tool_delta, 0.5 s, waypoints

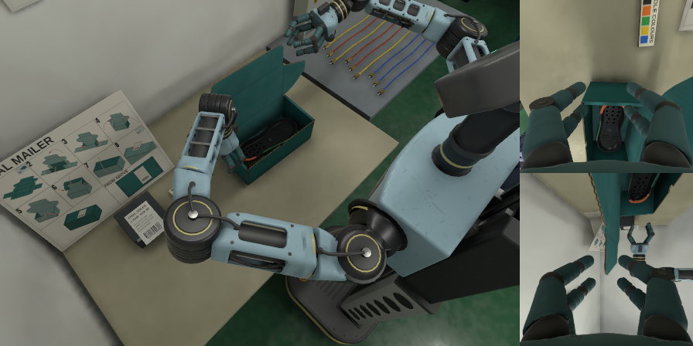R 96 608 760, -82 35 -45, 49 2 -87, 32, tips 19 -24 131, 19 24 131, -19 24 131, -19 -24 131. L -104 766 464, 0 100 0, -68 0 74, 54, tips 19 34 131, 19 -36 131, -19 -35 131, -19 34 131. Base. Camera 1722, -1 88 48, 100 1 0

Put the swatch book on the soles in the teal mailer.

R499501501500500500501t500501500i500500500m500500500r500500500 L624532521500501491504t500503500i500499500m500499500r500502500 B500500500
